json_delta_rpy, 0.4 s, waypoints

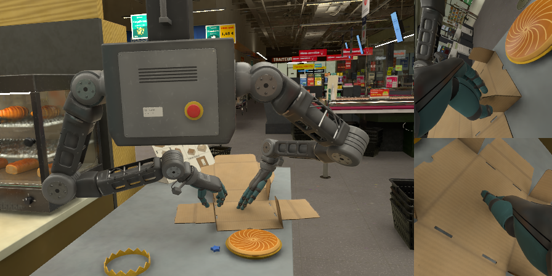R 371 -275 845, 4 -33 -94, -9 94 -33, 29, tips 55 104 74, 26 141 100, 4 155 100, -17 145 97. L 186 -80 916, 49 -5 -87, -11 99 -12, 25, tips 15 -27 125, 21 -67 125, 4 -67 125, -13 -67 121. Base. Camera -947 -169 1344, 98 9 -17, 8 -100 -4

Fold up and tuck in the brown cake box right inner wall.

{"right": {"position": {"x": -1.1, "y": -4.1, "z": -4.3}, "rotation": {"roll": -2.5, "pitch": 0.2, "yaw": -0.5}, "grip": 0.14, "thumb": {"thumb_x": 0.2, "thumb_y": -0.3, "thumb_z": -0.6}, "index": {"index_x": 0.9, "index_y": 2.5, "index_z": -3.3}, "middle": {"middle_x": -2.7, "middle_y": -13.0, "middle_z": 13.2}, "ring": {"ring_x": 0.0, "ring_y": -0.3, "ring_z": -0.3}}, "left": {"position": {"x": 8.0, "y": -0.8, "z": -15.0}, "rotation": {"roll": -0.1, "pitch": 0.2, "yaw": -0.3}, "thumb": {"thumb_x": 0.2, "thumb_y": -0.4, "thumb_z": -0.8}, "index": {"index_x": 0.0, "index_y": 0.4, "index_z": 0.0}, "middle": {"middle_x": 0.0, "middle_y": 0.6, "middle_z": -0.4}, "ring": {"ring_x": 0.0, "ring_y": 0.1, "ring_z": 0.0}}, "base": {"forward": -0.1, "left": 0.0, "turn_left": 0.0}}
